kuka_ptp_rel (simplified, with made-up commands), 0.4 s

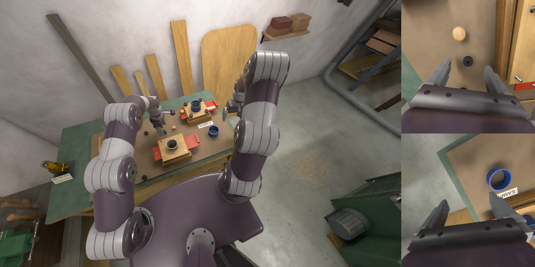R joints 30 26 15 101 0 38 -17, 404 -390 998, 1 0 -100, 23 97 0, 94. L joints -19 54 14 64 0 48 89, 545 16 912, -1 0 -100, -94 35 1, 76. Torso joints 750. Base. Camera 8 -28 1612, 50 -20 -84, -37 -93 0

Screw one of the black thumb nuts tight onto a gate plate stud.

R: PTP_REL {A1 -0.01, A2 0.04, A3 -0.01, A4 -0.05, A5 -0.01, A6 0.03, A7 0.02}
L: PTP_REL {A1 -0.10, A2 1.34, A3 0.15, A4 -0.76, A5 -0.04, A6 -0.59, A7 -0.62}
L: GRIP(39.4)
